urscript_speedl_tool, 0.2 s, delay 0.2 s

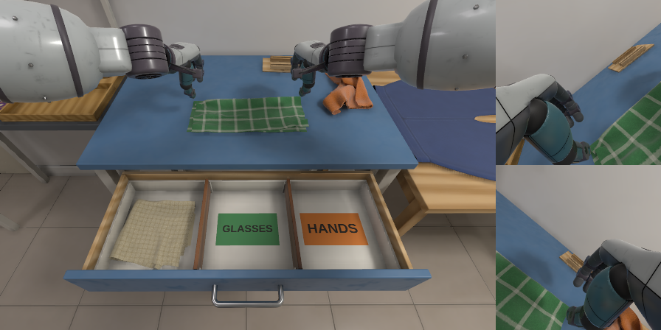R 153 387 639, 0 94 34, -18 -33 92, 36, tips 22 29 153, 30 86 154, 6 86 154. L -157 392 637, 1 95 32, -17 32 -93, 37, tips 21 -29 153, 30 -86 154, 6 -86 154. Base. Head 0 50. Camera 598, 0 77 64, 100 0 0

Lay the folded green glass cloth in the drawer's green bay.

speedl(in_tool([-0.032, -0.058, -0.040, 0.44, 0.12, -0.50]), a=5) # right
rq_move(176) # right
set_thumb([0.000, 0.000, 0.000]) # right
set_index([0.000, 0.000, 0.000]) # right
set_middle([0.000, 0.000, 0.000]) # right
speedl(in_tool([-0.028, 0.058, -0.038, -0.46, 0.12, 0.50]), a=5) # left
rq_move(176) # left
set_thumb([0.001, -0.005, 0.000]) # left
set_index([0.000, 0.000, 0.000]) # left
set_middle([0.000, 0.000, 0.000]) # left
set_base([0.000, 0.000, 0.00])
set_head([0.00, 0.00])
